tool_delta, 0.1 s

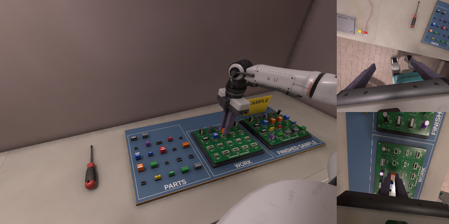R 239 450 525, 0 100 0, 31 0 -95, 15. L -284 127 30, 0 100 0, 74 0 67, 128. Base. Head -42 34. Camera 524, 0 57 82, 100 0 0

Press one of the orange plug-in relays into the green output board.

R499499510500500500485 L500500500 B500500500 E500500
